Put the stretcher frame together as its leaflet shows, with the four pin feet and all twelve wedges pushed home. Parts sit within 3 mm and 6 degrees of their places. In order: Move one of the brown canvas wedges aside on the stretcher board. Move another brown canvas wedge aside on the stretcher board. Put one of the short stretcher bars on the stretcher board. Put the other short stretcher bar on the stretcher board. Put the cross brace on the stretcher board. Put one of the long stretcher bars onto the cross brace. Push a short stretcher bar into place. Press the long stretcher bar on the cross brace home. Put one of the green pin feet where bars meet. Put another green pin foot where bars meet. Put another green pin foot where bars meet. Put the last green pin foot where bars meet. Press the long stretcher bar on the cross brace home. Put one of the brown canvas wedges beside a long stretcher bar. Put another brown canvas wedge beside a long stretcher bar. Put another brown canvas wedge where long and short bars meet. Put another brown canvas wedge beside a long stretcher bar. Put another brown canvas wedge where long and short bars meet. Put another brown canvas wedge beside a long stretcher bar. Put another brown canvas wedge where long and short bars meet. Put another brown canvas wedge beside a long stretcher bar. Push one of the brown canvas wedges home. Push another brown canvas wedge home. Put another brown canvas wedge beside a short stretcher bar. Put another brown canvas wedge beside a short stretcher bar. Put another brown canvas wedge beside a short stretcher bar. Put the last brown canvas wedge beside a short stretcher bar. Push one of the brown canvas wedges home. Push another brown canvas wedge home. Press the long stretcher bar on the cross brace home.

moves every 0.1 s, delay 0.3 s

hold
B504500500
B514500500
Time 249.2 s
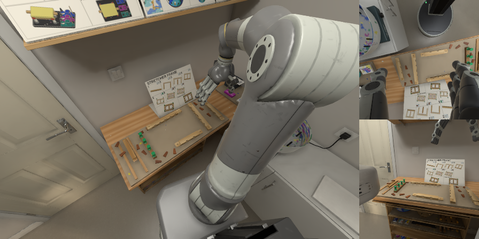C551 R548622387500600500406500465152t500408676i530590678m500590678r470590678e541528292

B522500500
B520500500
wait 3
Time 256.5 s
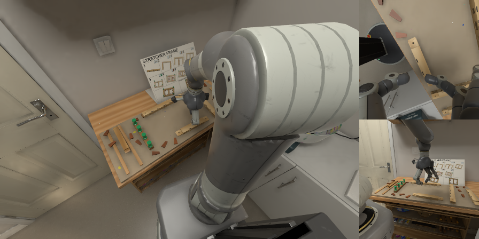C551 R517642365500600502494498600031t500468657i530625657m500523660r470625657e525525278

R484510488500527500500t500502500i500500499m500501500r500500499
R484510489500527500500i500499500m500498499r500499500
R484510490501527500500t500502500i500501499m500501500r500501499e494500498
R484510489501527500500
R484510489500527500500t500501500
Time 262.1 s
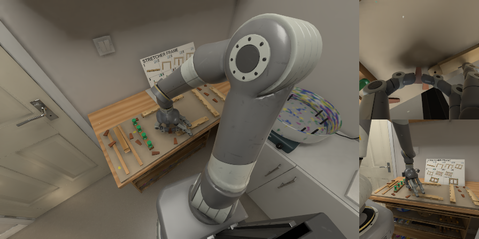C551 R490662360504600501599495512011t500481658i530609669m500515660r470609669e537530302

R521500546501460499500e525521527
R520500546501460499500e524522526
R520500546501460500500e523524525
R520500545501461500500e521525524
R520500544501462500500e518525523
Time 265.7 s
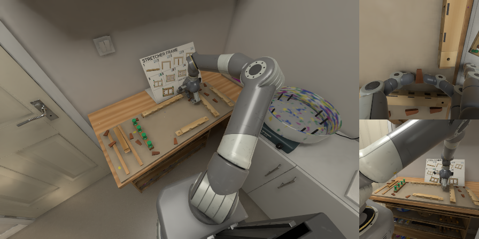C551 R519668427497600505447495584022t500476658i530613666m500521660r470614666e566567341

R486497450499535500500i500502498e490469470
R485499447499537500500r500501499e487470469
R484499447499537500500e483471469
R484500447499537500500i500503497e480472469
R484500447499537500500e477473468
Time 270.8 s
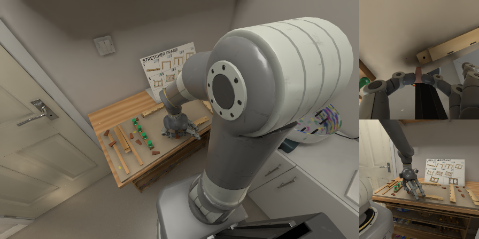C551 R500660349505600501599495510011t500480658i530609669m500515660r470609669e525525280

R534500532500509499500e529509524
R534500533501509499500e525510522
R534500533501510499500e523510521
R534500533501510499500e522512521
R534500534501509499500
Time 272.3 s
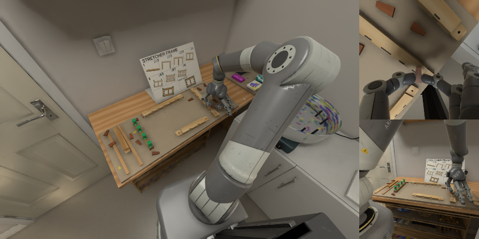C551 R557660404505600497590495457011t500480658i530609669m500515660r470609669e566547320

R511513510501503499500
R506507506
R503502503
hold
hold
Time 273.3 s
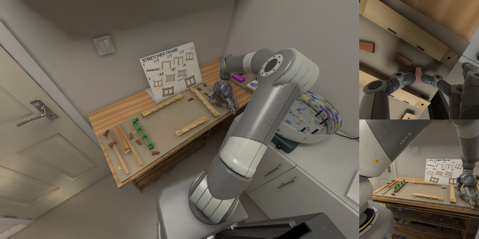C551 R567668414505600497586495449011t500480658i530609669m500515660r470609669e570555328

hold
hold
Rt500501499m500498499
R500499500t500500499m500499500
Rt500498500m500502500
R500498500t500497500m500503500
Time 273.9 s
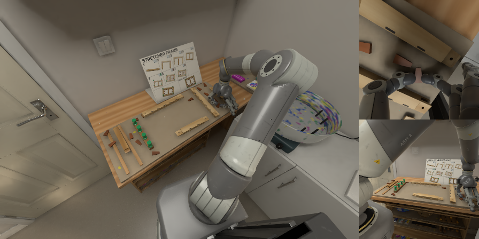C551 R567670414505600497586495449011t500480658i530608669m500515660r470609669e570555328

R500495502500498500500t500494500i500503498m500507500r500503498
R502489504500494500500t500496500i500509493m500507500r500509494
R505477508500486500500i500512491r500512491e503498496
R507467511500480500500i500511491r500510492e503498495
R507469511500481500500i500508494r500507494
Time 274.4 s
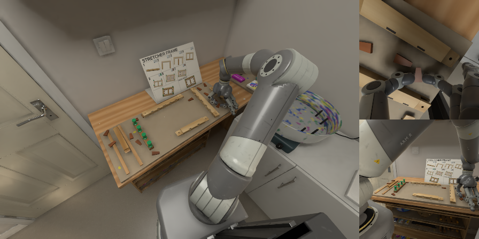C551 R567669414505600497586495450017t500477658i530609669m500518660r470609669e570555328

R504478508500487501500
R502489504500494500500i500502498r500503498
R501496501500498500500
Ri500501499
hold
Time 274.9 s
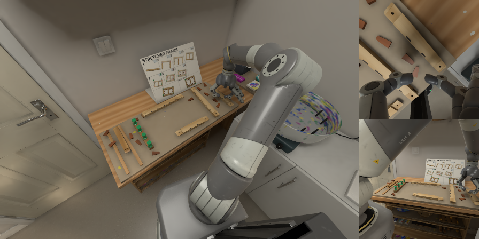C551 R570655419505600499597495477025t500475658i530624658m500523660r470623658e571554326

hold
Rt500498503i500498501m500502502r500498501
Rt500485513i500490508m500517513r500491508
Rt500461521i500479515m500541520r500480514
Rt500445516i500474517m500554515r500475517
Rt500452506i500476514m500547504r500479512
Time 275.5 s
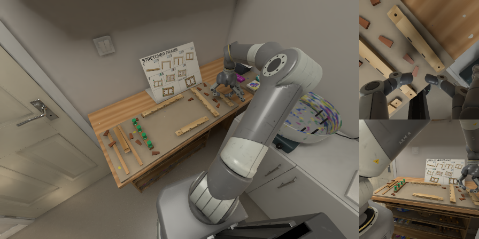C551 R570654419505600499598495479034t500471663i530621659m500528665r470622660e570554326

Rt500468497
Rt500484496m500512497
Ri500497501r500504497
Rr500504497
Rt500507500i500491500m500492500r500493498
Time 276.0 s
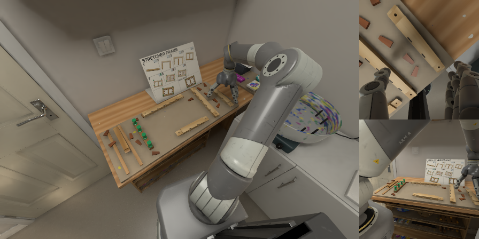C551 R570654419505600499598495479152t500410677i530592678m500588679r470590680e570554326

R500500500500499500500t500511500i500488500m500488500r500490497
R500500501500498500500t500511499i500490499m500489499
R501501502500497500500t500508499i500490499m500490499r500496497
R502501503500496500500t500507500i500489500m500489500r500491499
R502501503500495500500t500507500i500488500m500488500r500489500
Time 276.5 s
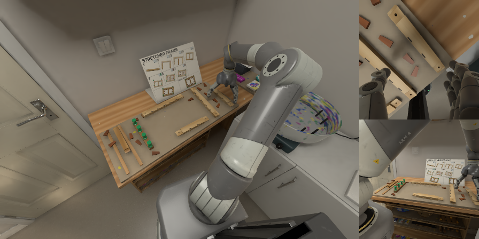C551 R570654419505600499598495480140t500417677i530580679m500580679r470578680e570554326

R502501503500494500500t500507500i500488500m500488500r500488500
R501501504500493500500t500507499i500489500m500488500r500488500
R501501504500494500500t500507499i500488500m500488500r500488500
R502501504500494500500t500508499i500488500m500488500r500488500
R502501503500494500500t500509500i500488500m500488500r500488500
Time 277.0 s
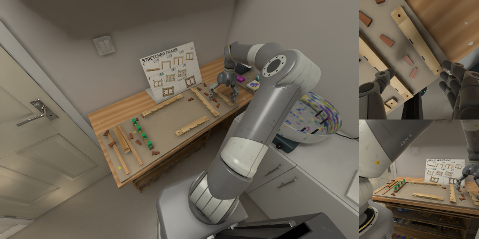C551 R571654421505600500599495489111t500428676i530563678m500562678r470565678e571555327

R502501503500494500500t500510500i500488500m500488500r500488500
R502501504500494500500t500511500i500488500m500488500r500488500
R502501504500494500500t500511500i500488500m500488500r500488500
R502501504500494500500t500511500i500495500m500495500r500489500
R502501503500494500500t500512500i500495500m500495500r500495500
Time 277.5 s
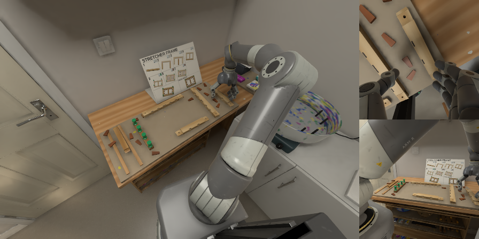C551 R572655423505600500600495501081t500440676i530545678m500544678r470546678e572557329

R502501503500494500500t500512500i500496500r500496500
R502500504500494500500t500512500
R502500504500494500500t500501500e505505502
R502501504500494500500t500502500i500498500m500498500r500497500
R503502503500494500500t500501500i500500499m500499500r500499500
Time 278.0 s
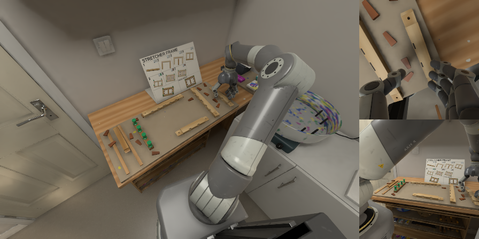C551 R573656425504600500599496513055t500456676i530534678m500534678r470535678e573559330

R502501504500494500500t500505500i500499500m500499500r500499500
R502500504500494500500t500503500i500501500m500501500r500501500
R502501504500494500500i500499500m500500499r500500499
R502501503500494500500t500503500i500501500m500501500r500501500
R502501503501493500500
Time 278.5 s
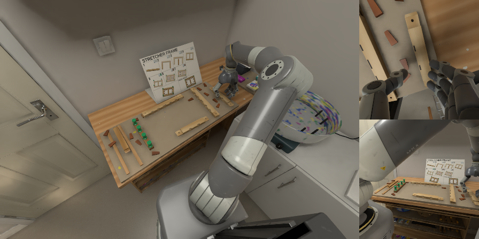C551 R574656428504600501597496524049t500461676i530533678m500533678r470532678e574561332

R502501504501493500500
R502501504500494500500
R501501504500495500500
R502501503500494500500
R502501503500494500500
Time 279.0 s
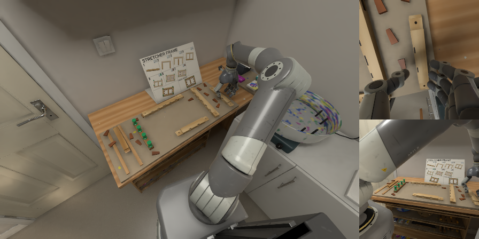C551 R575657430504600502593496536047t500464676i530534678m500533678r470533678e575563333

R502501504500494500500
R502501504500494500500
R502500502500495500500
R501500501500496500500
R501500502500497500500
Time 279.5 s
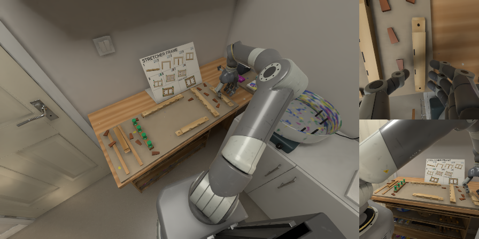C551 R577658432504600502588496548046t500464676i530534678m500533678r470533678e575565335

hold
hold
R500500500
hold
hold
